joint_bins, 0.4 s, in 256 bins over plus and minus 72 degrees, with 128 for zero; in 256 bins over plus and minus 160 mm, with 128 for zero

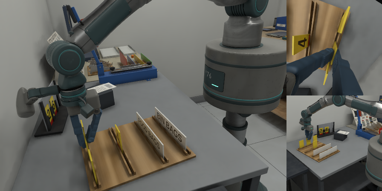R joints -17 72 50 0 58 103, 740 219 74, 0 0 -100, 100 8 0, 4. Torso joints 332. Base. Camera 700 734 437, -25 -87 -43, -95 30 -7

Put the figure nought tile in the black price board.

128 123 130 128 131 127 2 128 128 128 128
